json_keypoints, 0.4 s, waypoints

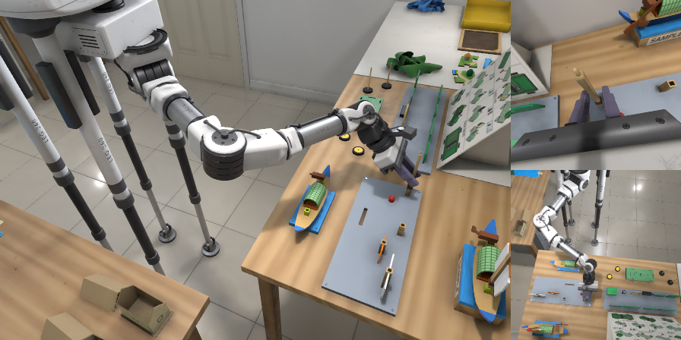R 933 97 77, 72 -2 -69, -4 -100 -1, 24. Base. Camera 874 -643 744, -35 64 -68, 91 41 -8
{"arm": {"points": [846.5, 100.2, 160.6, 933.6, 119.3, 77.3, 931.9, 75.3, 77.1]}, "base": [0.0, 0.0, 0.000]}

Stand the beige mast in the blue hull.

{"arm": {"points": [846.4, 100.1, 160.6, 933.1, 107.2, 77.4, 932.3, 87.2, 77.3]}}
